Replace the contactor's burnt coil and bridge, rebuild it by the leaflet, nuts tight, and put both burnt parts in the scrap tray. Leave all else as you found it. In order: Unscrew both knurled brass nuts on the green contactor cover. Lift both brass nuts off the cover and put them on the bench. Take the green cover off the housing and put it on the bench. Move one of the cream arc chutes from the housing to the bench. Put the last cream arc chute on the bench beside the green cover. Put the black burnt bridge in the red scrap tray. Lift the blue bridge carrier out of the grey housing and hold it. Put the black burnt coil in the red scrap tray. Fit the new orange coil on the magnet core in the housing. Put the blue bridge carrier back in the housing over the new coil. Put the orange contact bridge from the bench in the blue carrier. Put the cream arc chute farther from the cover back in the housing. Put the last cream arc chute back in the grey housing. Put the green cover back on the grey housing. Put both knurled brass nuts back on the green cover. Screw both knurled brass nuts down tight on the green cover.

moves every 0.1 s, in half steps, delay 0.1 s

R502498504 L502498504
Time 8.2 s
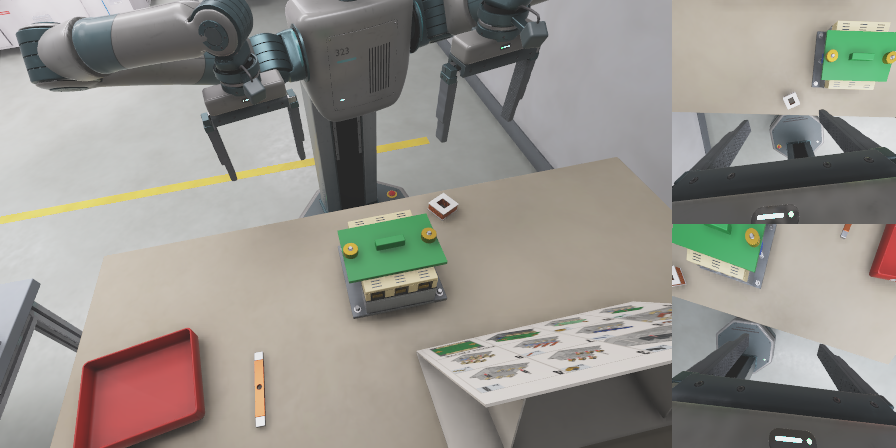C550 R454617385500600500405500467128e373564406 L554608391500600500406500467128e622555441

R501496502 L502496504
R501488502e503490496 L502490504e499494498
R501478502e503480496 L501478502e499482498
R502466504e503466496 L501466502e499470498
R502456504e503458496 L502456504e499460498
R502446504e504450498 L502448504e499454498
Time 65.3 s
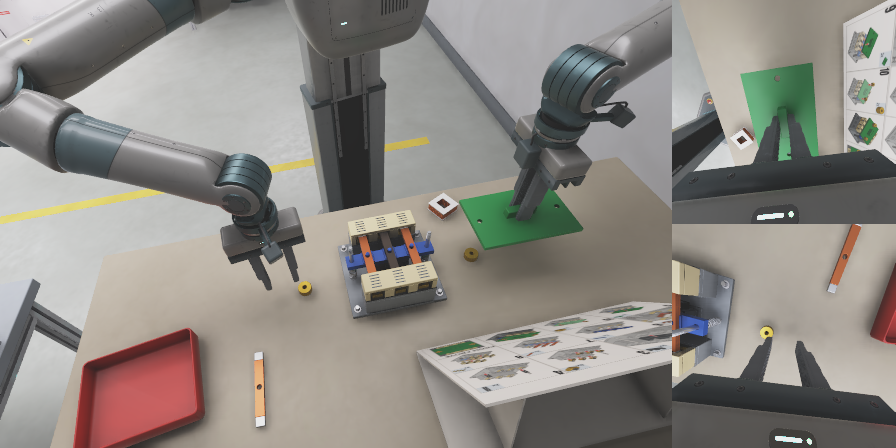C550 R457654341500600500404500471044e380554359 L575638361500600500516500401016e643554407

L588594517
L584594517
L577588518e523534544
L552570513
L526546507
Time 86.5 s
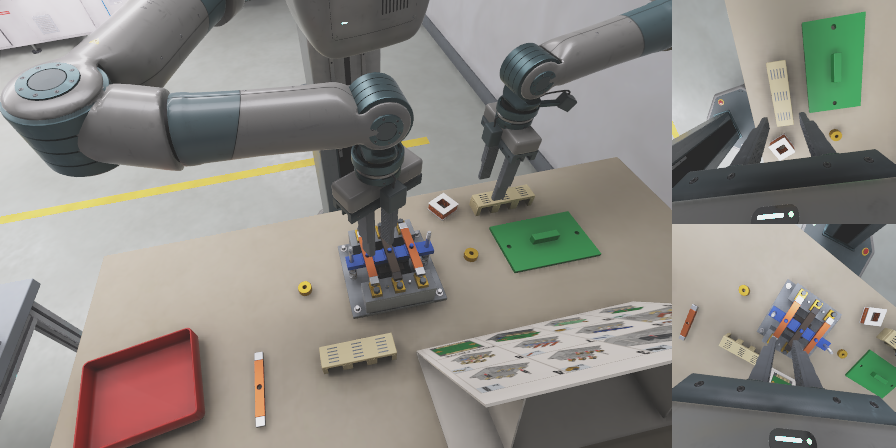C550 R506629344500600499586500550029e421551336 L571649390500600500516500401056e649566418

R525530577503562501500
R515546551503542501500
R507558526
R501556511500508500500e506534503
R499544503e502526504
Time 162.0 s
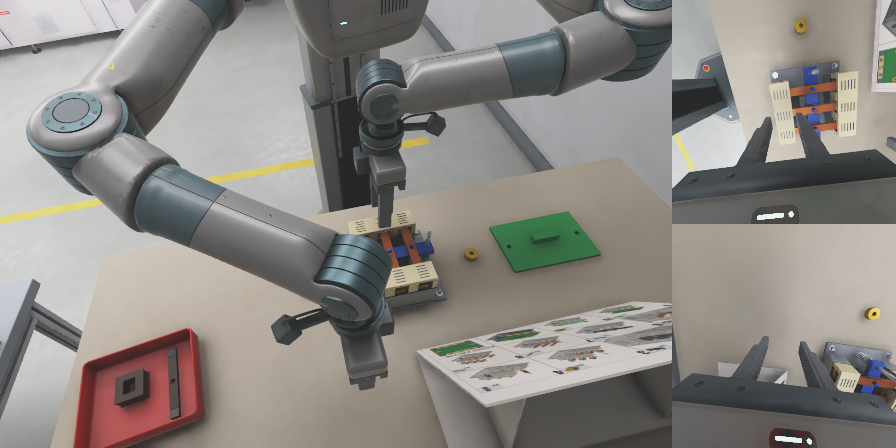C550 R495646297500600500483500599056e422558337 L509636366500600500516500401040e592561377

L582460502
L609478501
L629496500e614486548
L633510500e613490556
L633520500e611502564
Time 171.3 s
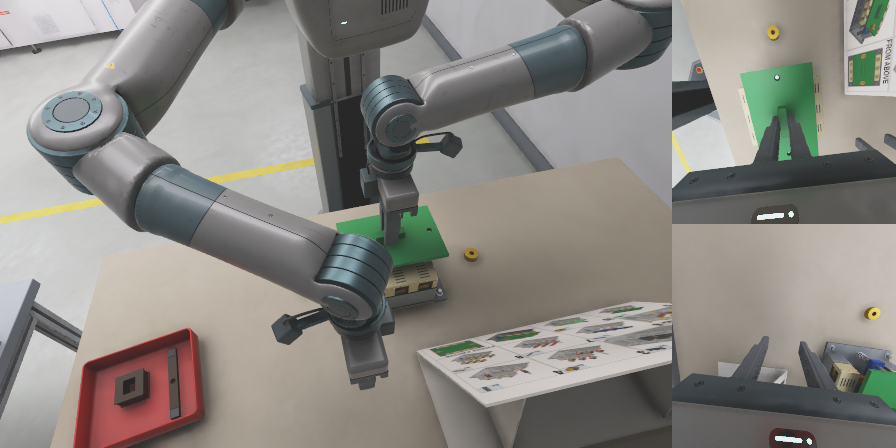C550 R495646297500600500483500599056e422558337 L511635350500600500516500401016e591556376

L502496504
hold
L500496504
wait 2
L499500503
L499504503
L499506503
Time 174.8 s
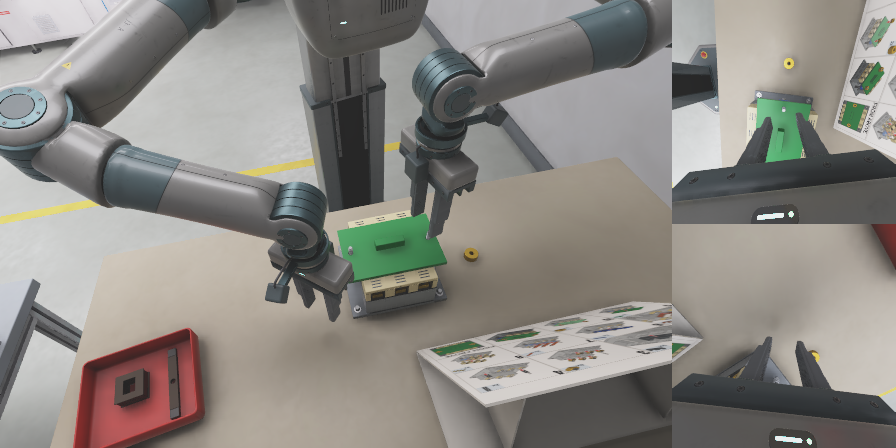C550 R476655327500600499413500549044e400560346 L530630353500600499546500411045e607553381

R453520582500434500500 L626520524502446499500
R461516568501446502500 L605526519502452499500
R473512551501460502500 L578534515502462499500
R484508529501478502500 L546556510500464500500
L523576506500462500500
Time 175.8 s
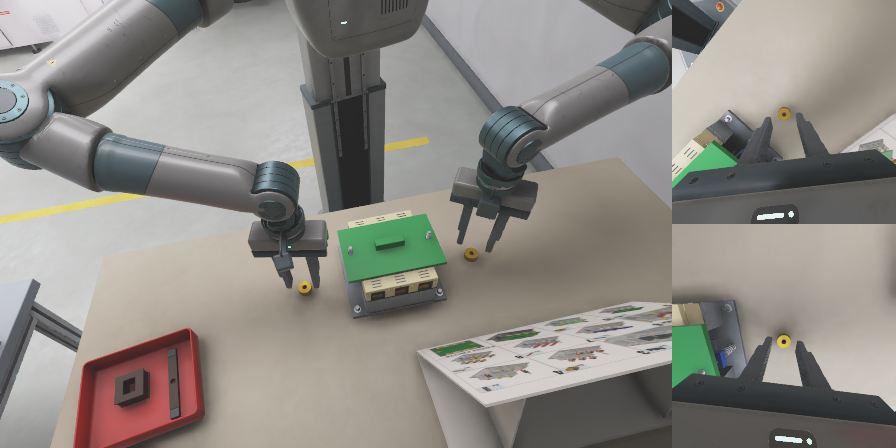C550 R467660342500600500400500506044e389560353 L555656357500600501591500460045e628570397

hold
R501498502
hold
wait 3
L504498503
hold
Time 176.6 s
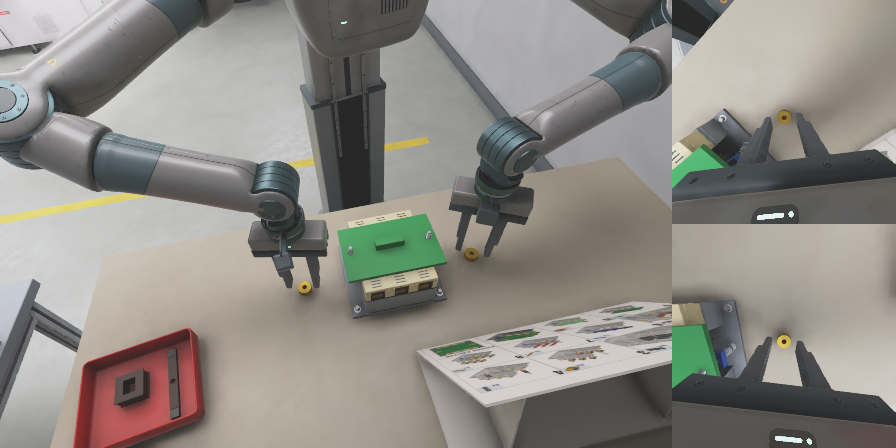C550 R467660342500600500400500506044e389560353 L555660357500600500593500464045e628573398

hold
hold
R499514503 L501514502
R499528503 L501530502
R499534503 L499536503
R501528502 L499528503
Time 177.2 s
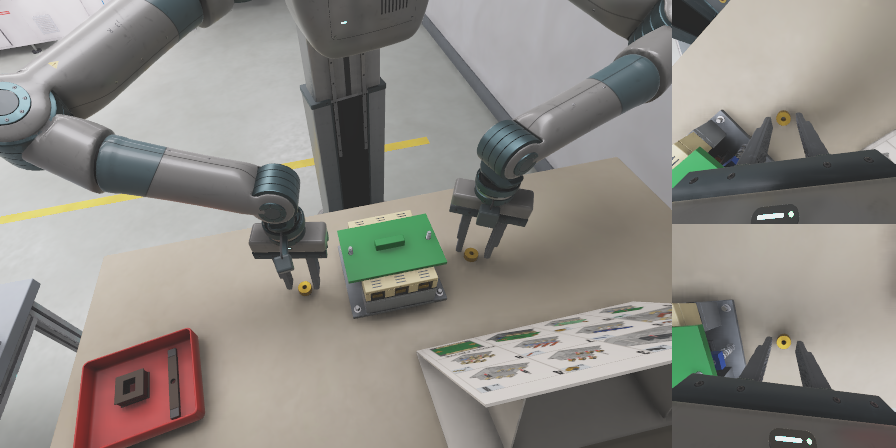C550 R467662343500600500400500506044e389561353 L556662357500600500593500464045e628574398

L501516502
R502506504
hold
R501498502500500500472 L502498504500500500472
hold
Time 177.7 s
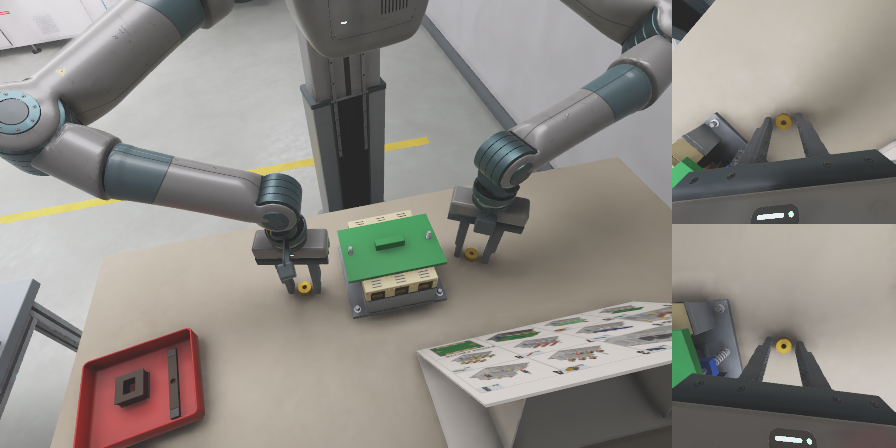C550 R467666343500600500400500506044e390563353 L556666357500600500593500464045e627577398

hold
hold
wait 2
R502482504 L499484503
R502466504500496500500 L499466503
R502436504500474500500 L499430503
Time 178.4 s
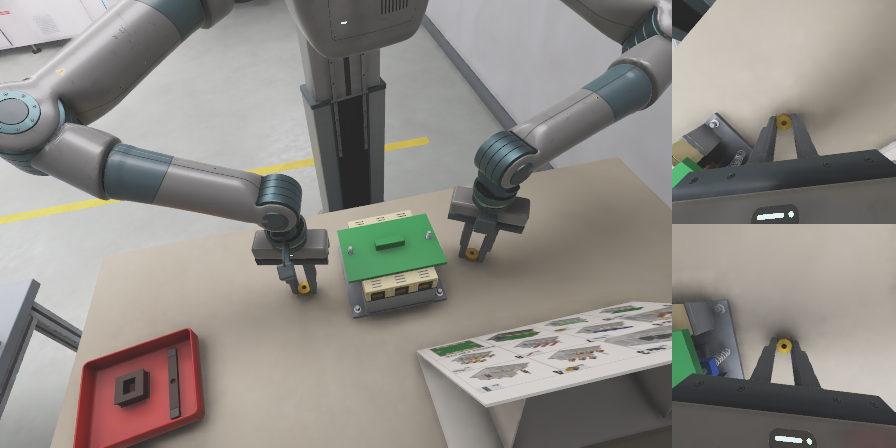C550 R467665342500600500400500506026e390563353 L556666357500600500593500464027e627576398

R502412504500452500500e492450498 L501400502
R502394504500436500500e490438498 L499376503
R502390504500428500500e491438500 L499372503
R505390504501428502500e495440498 L492380502
R507396505501430502500 L482398500
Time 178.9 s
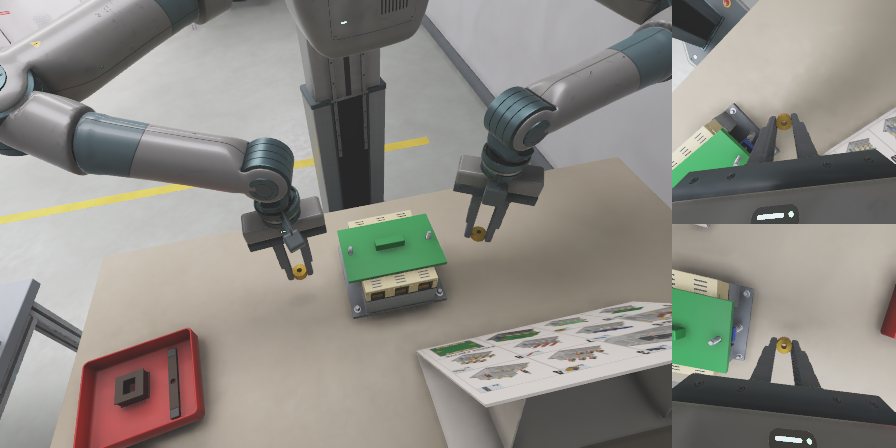C550 R467647342500600499404500471026e387552353 L555645357500600500593500464027e630564397

R516416505501440502500 L458424497
R529438507500450500500 L433450493
R556460511500448500500 L407476486
R581472516500440500500 L392498485e406500441
R599490520500432500500e600488440 L405520487
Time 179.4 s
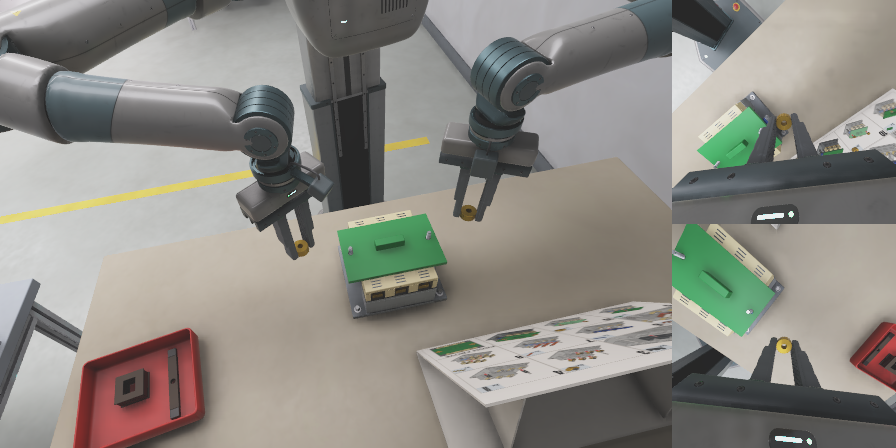C550 R472630344500600500427500431026e389544351 L544629355500600500593500464027e622556389

R602506521500430500500 L430532492
R583522520500440500500 L462528497
R559530517500452500500 L485518501
R531526511499472498500
R513516507
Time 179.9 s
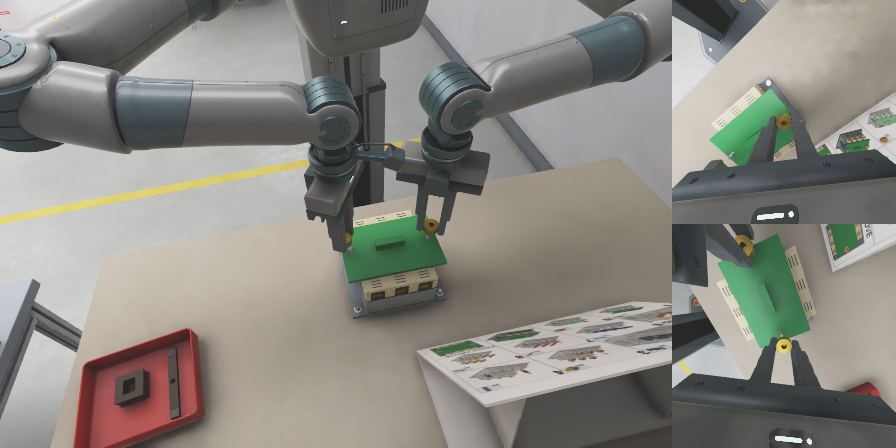C550 R491632347499600500467500405026e409544340 L530634353500600500593500464027e609559383

hold
R501500502
hold
hold
hold
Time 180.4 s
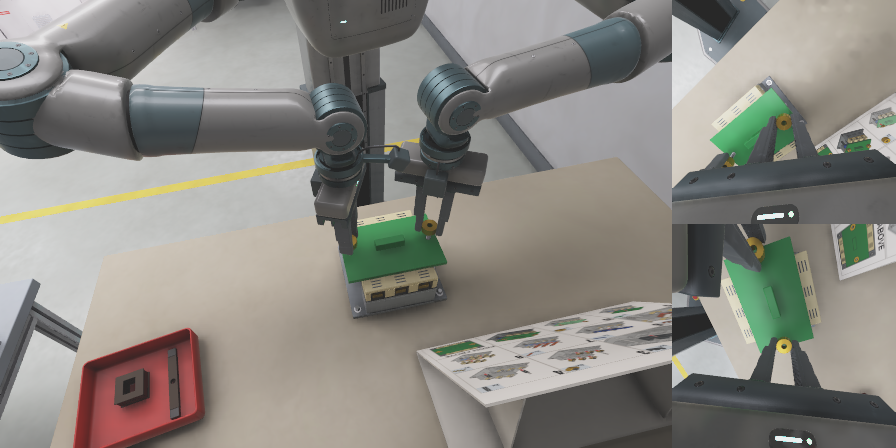C550 R492634347500600500473500404026e410545340 L530635353500600500593500464027e609559383

hold
R500502504 L502502504
R502506504 L501506502
R502510504 L501510502
R501510502 L501510502
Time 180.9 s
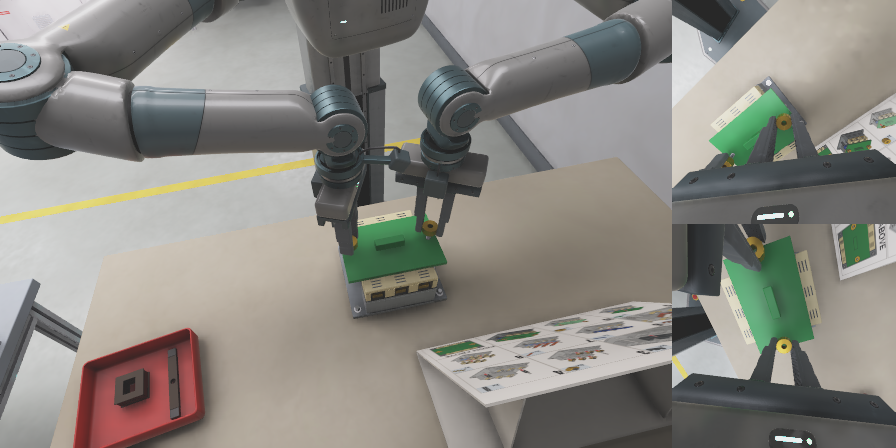C550 R492635347500600500472500404026e411546340 L530635353500600500593500464027e609559383

R501510502 L502510504
R501510502 L502510504
R502510504 L502510504
R502510504 L501514502
R501510502 L501512502
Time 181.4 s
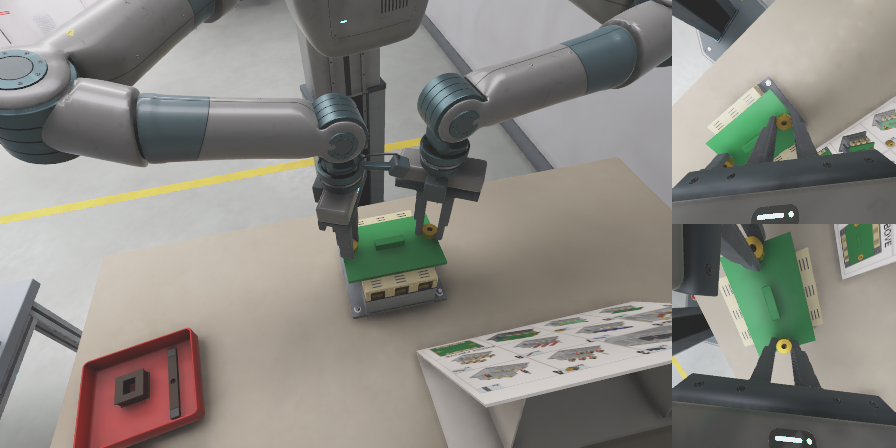C550 R492638347500600500472500404026e411548340 L530638353500600500593500464027e609561383

R501508502 L501510502
hold
hold
R502498504
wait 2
R502500504500544500500 L501500502498544501500
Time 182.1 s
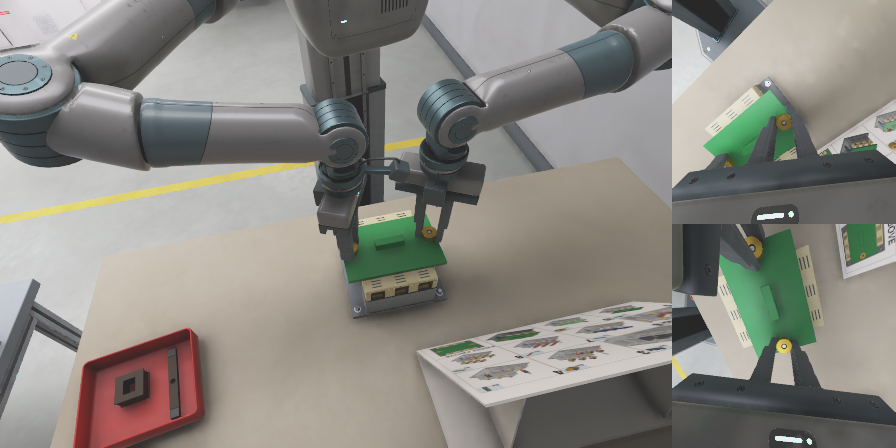C550 R492640347500600500472500404026e411549340 L530640353500600501593500464027e609562383

R502500504500590500500 L500500500498590501500
R502500504500624500500e503516501 L500500500498624501500
R502500504500632500500 L500500500498632501500
R501500502500634500500 L500500500498634501500
R501500502500634500500 L500500500500636500500
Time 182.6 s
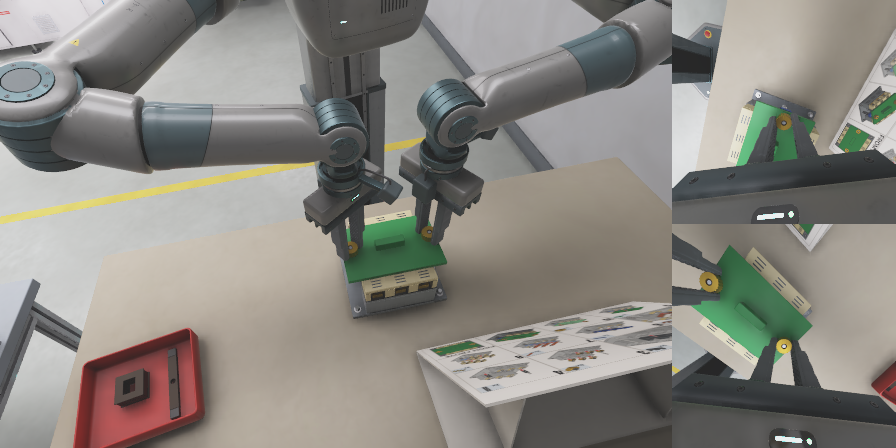C550 R492640347500600500421500439026e411551340 L530640353500600500554500416027e609560383

R501500502500634500500e499520503 L500500500500636500500
R501500502500634500500 L500500500498636501500
R499500503500634500500 L500500500498636501500
R499500503500636500500e497520504 L501500502500636500500
R499500503500636500500 L501500502500636500500
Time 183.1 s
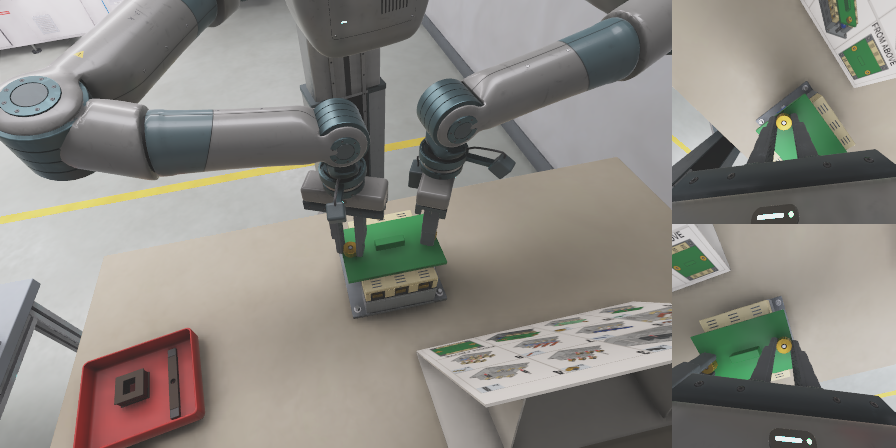C550 R493640347500600500407500536026e410556341 L530640353500600500456500410027e608556382

R499500503500634500500 L500500500500636500500
R497500504500634500500e497516504 L500500500500636500500
R497500504500634500500 L500500500500636500500
R497500504500634500500 L500500500500636500500e496484497
R497500504500634500500 L500500500500634500500
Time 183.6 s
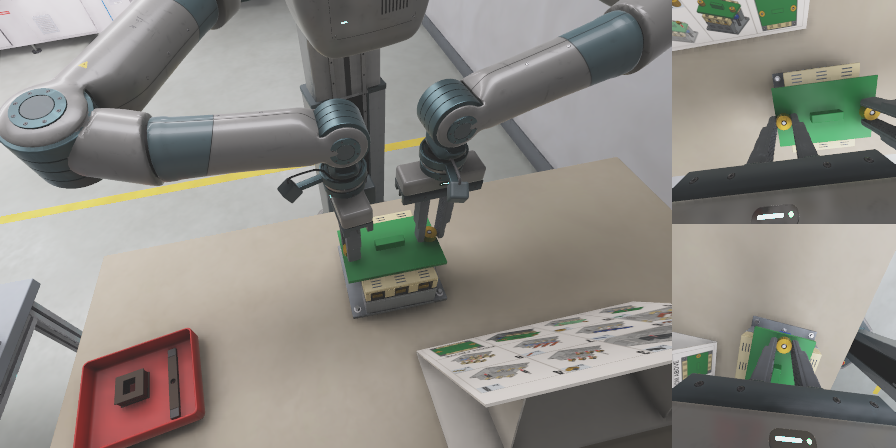C550 R493640347500600500483500599026e409560341 L530640353500600500400500492027e607552381

R497500504500634500500 L500500500500634500500
R497500504500628500500 L500500500498628501500
R498498505500590500500 L500500500498590501500
L500500500500546500500
hold
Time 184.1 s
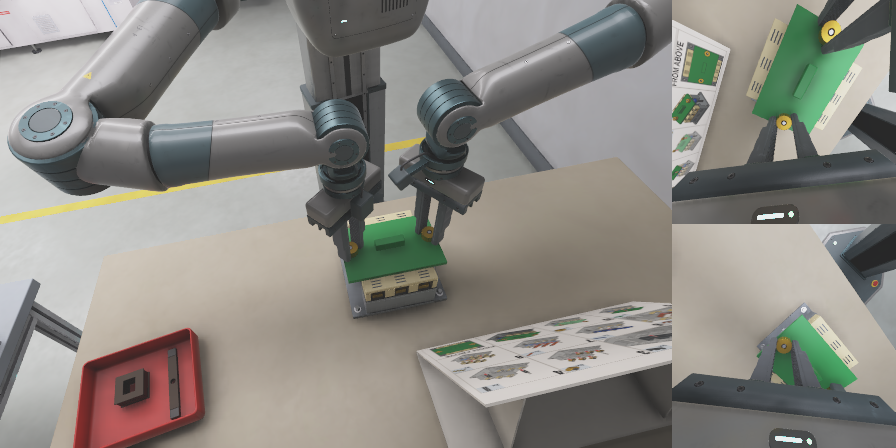C550 R493640347500600500571500571026e408564343 L530640353500600500435500576027e607549381

hold
L500500500498502501500
hold
hold
R501498502500500500500 L501498502500500500500
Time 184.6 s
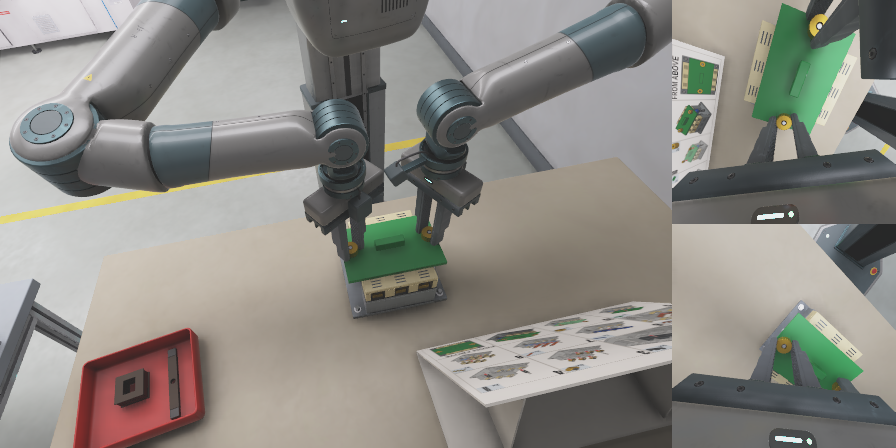C550 R493640347501600500575500566026e408565343 L530640353500600500441500581027e607549381

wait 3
R499498503500500500510 L499498503500500500510
L499498503500500500509
hold
R502498504
hold
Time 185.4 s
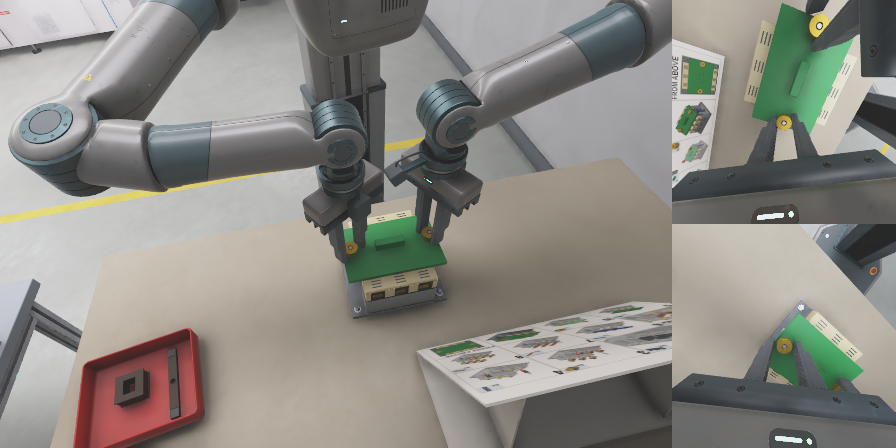C550 R493640347501600500575500566036e408565343 L530640353500600500441500581027e607549381

L502498504
R502498504500496500500 L502498504500496500500
R500498504501462502500 L504500503498462501500
R498498505499418503500 L503500501498420501500
R500498504498384501500 L501500502498386501500
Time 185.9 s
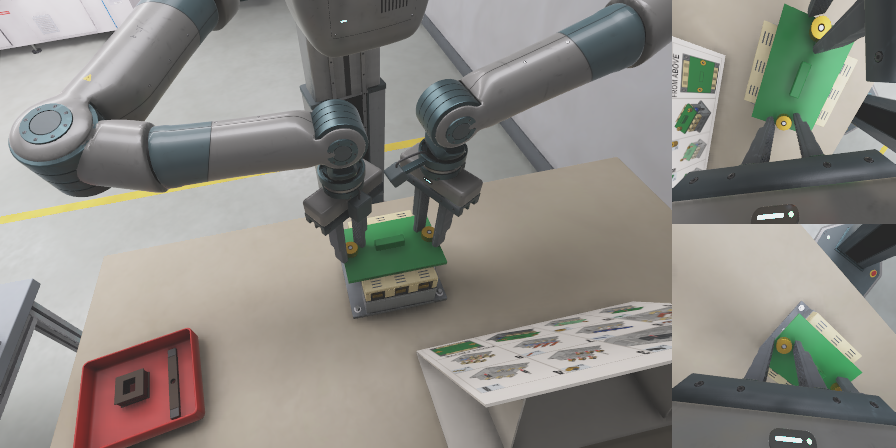C550 R493640347500600500571500570036e408565343 L530640353500600500436500577036e607549381

R502498504500370500500e503478494 L501498502500370500500
R499498503500366500500 L499498503500366500500
R501498502500366500500 L501498502500366500500
R501498502500366500500 L501498502500366500500
R502498504500366500500e508478494 L501498502498366501500
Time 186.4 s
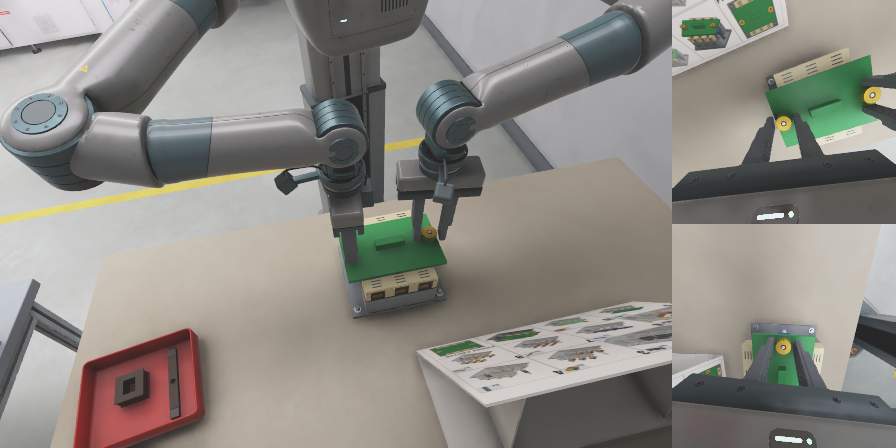C550 R492640347500600500484500599036e409561342 L530640353500600500400500493036e607553381

R502498504500366500500 L502500504498366501500
R501496502500366500500 L500498504498366501500e505518504
R501496502501366502500 L502498504500366500500
R499498503501366502500 L501498502500366500500
R500498504500366500500e506478494 L501500502500366500500
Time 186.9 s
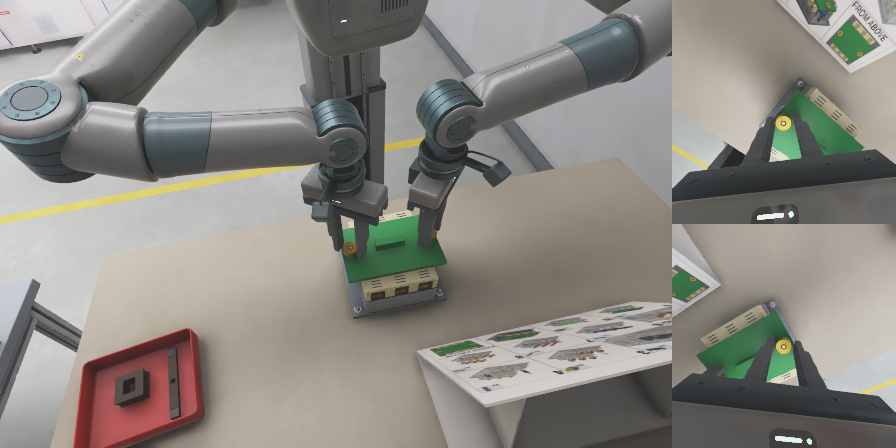C550 R492640347500600500407500537036e409556341 L530640353500600500455500411036e608557382

R501498502500366500500 L501498502498366501500
R502496504500366500500 L502498504498366501500e502516504
R502498504500366500500 L502498504498366501500
R502498504500366500500 L502498504500366500500
R501498502498368501500 L500498504500368500500
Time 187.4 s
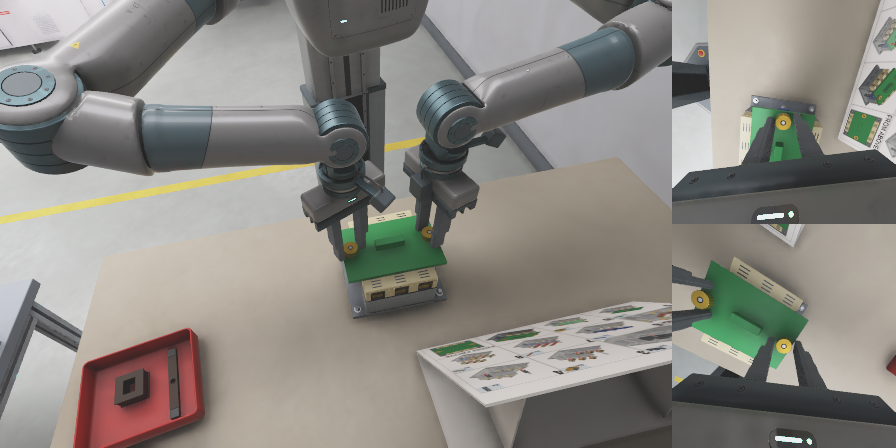C550 R492640347500600500421500439036e411551340 L530640353500600500554500416036e609561383

R501496502498402501500 L501498502500402500500
hold
R502498504500482500500 L502498504500482500500
R501498502500496500480 L502498504498496501480
Re504494498
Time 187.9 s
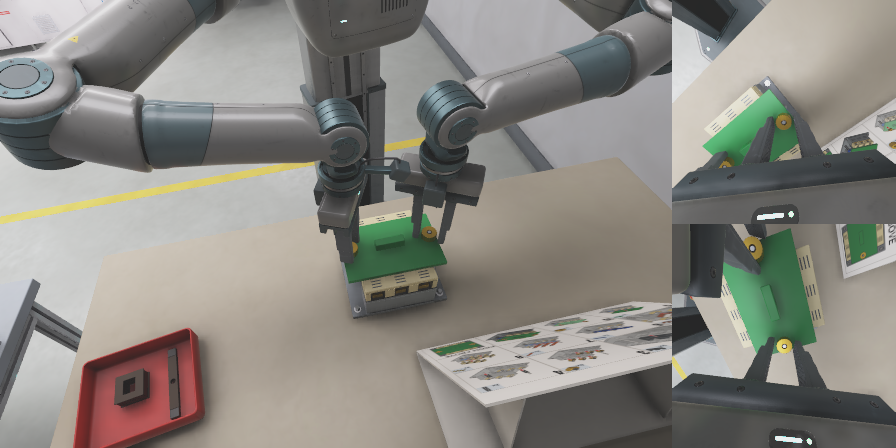C550 R492640347500600500473500404036e411550340 L530640353500600500593500464036e609564384

L501498502
hold
R502498504500504500500 L501498502500504500500
R502498504500538500500 L501498502500538500500
R502498504500582500500 L501498502500582500500
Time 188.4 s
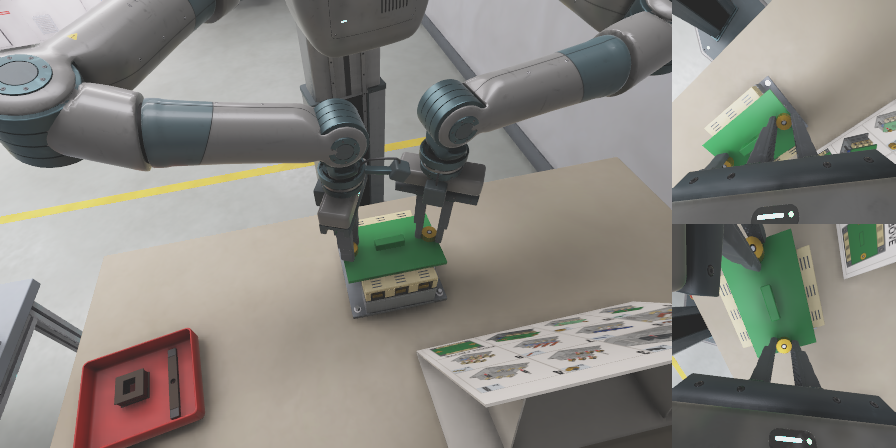C550 R492640347500600500473500404027e411549339 L530640353500600500593500464027e609564384

R502498504500616500500 L501498502500616500500
R502498504500630500500e496516502 L501498502500630500500
R501498502500632500500 L501498502500634500500
R501498502500634500500 L501498502500634500500
R499498503500634500500 L503498501500634500500
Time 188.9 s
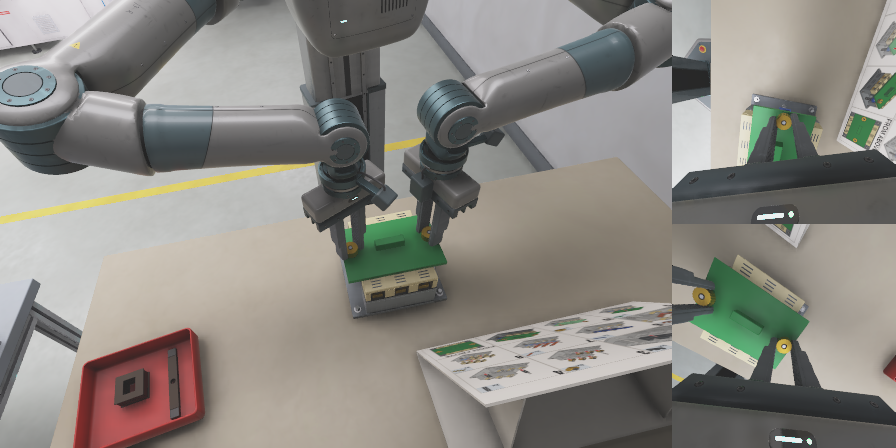C550 R492640347500600500412500453027e411552340 L530640353500600500539500408027e609561383

R499498503500634500500e497518504 L503498501499634498500
R499498503500634500500 L503498501499634498500
R499498503500634500500 L503498501500634500500
R499498503500636500500 L503498501500634500500
R499498503500636500500e496520505 L502498499500634500500
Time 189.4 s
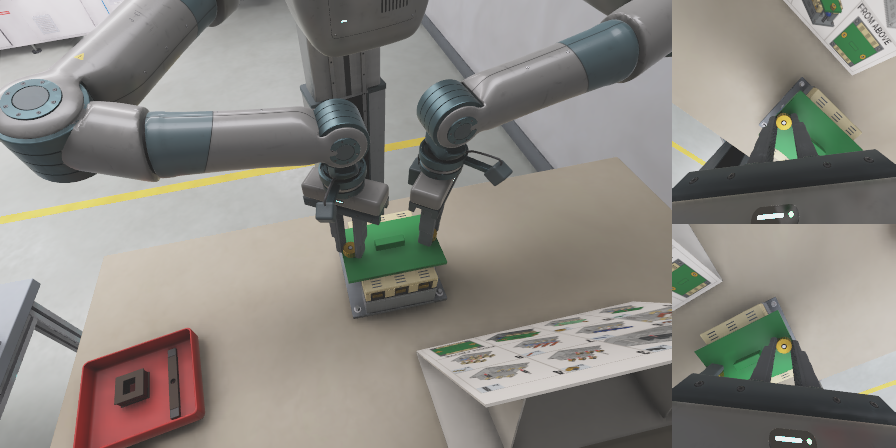C550 R493640347500600500414500551027e410557341 L530640353500600500441500419027e608556382

R499498503500634500500 L502498499499634498500
R497498504500634500500 L502498499498634501500e495478496
R497498504500634500500 L502498499498634501500
R497498504500634500500e498520505 L502498499498634501500
R497498504500634500500 L500498500498634501500
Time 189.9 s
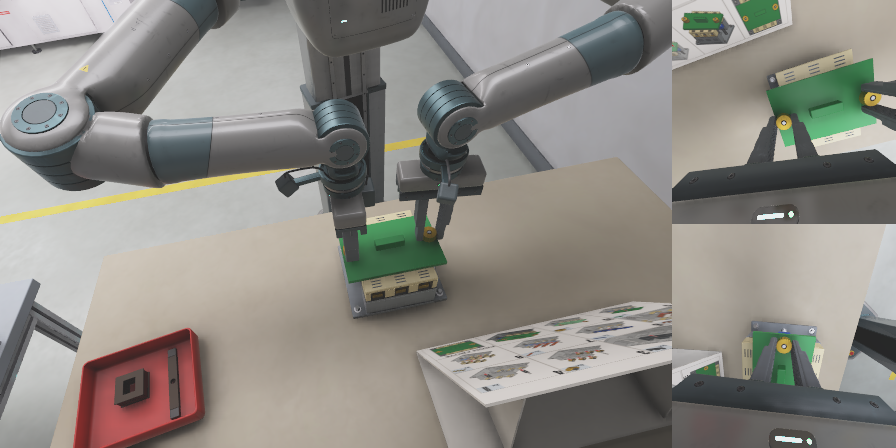C550 R493640347500600500500500600027e409561342 L530640353500600501400500509027e607552381

R497498504500632500500 L500498500498632501500
R498498505501598502500 L500498500498598501500
R498498505501554502500 L500498500498554501500
hold
hold
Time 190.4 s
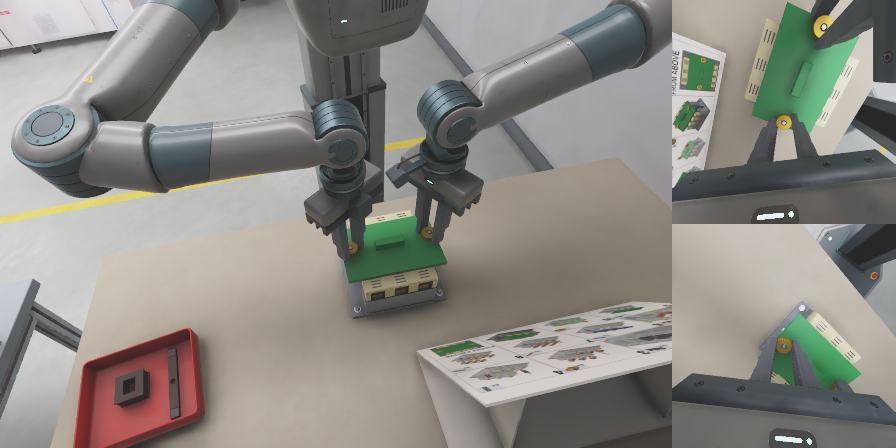C550 R493640347500600500574500567027e408566343 L530640353500600500439500579027e607549381

hold
R501498502500500500500
hold
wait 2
R499498503500500500510 L500498500498498501510
hold
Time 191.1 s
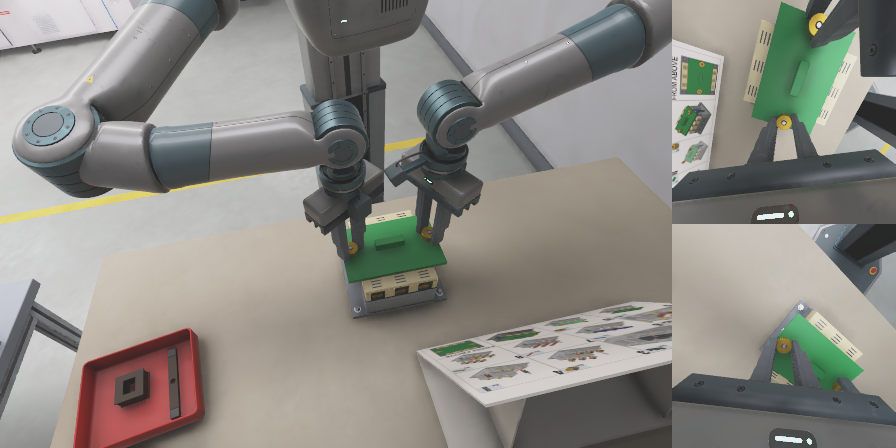C550 R493640347501600500576500565027e408566343 L530640353500600500441500581027e607549381

hold
R502498504501470502500 L499498503500472500500
R501498506499428503500 L502498504500430500500
R501498506498392501500 L502498504500394500500
R500498504500374500500e502480495 L502498504500376500500
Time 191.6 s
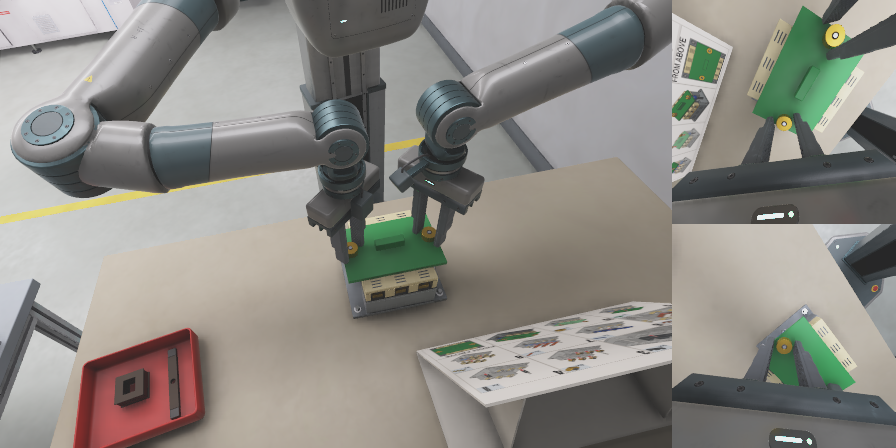C550 R492640347500600500557500582037e408565343 L530640353500600500423500563037e607550381

R499498503500368500500 L499498503500370500500
R501496502500366500500 L499498503500366500500
R502498504500366500500e508478494 L501498502498366501500
R502498504500366500500 L502498504498366501500
R501498502500366500500 L502500504498366501500
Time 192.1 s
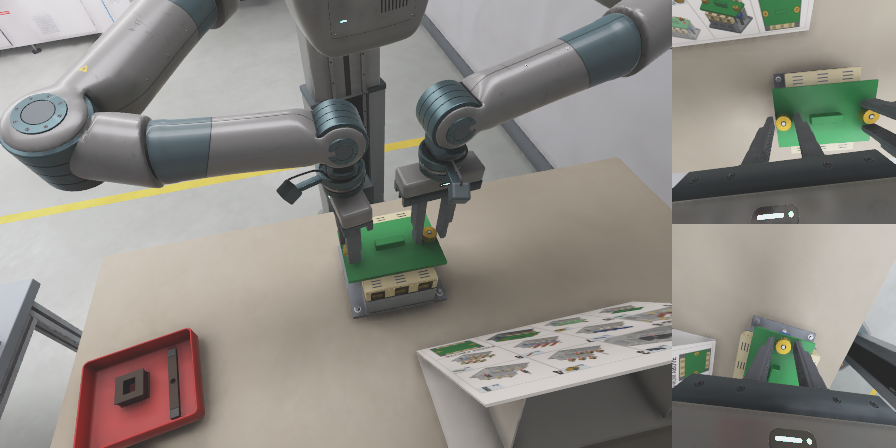C550 R492640347500600500460500592037e409561342 L530640353500600500405500469037e607553381

R501498502500366500500 L502500504500366500500
R499498503501366502500e508478494 L501498502500366500500e501516502
R499498503501366502500 L501498502500366500500
R501496502500366500500 L501498502498366501500
R502498504500366500500 L502498504498366501500
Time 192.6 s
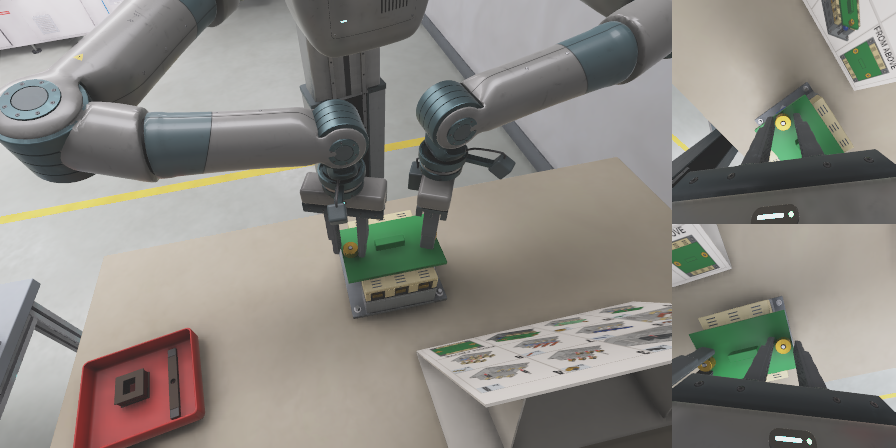C550 R492640347500600500401500513037e410556341 L530640353500600500478500402037e608557382

R502498504500366500500e506478494 L500498504498366501500
R502498504500366500500 L500498504500366500500
R501498502500366500500 L501498502500366500500
R501498502500366500500 L501498502500366500500
R501498502498390501500 L501498502500390500500
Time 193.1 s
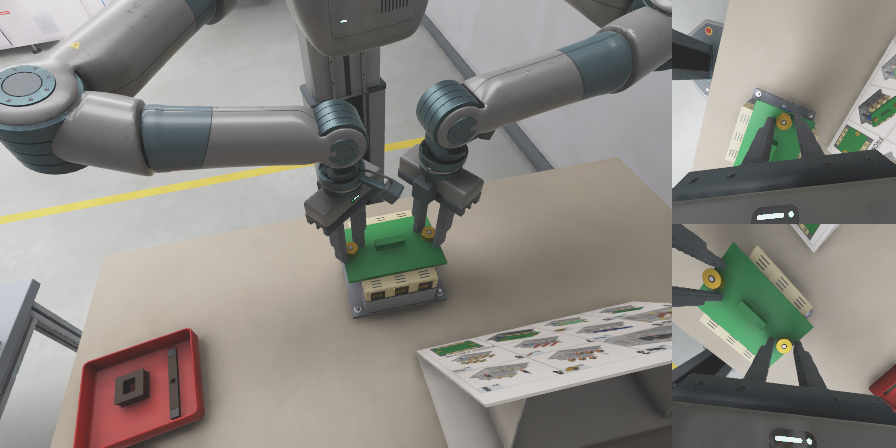C550 R492640347500600500438500421037e410552340 L530640353500600500573500431037e609562383

R501496502498434501500 L502500504500434500500
hold
R502498504
R502498504500500500479 L499498503498498501479
Re504496498
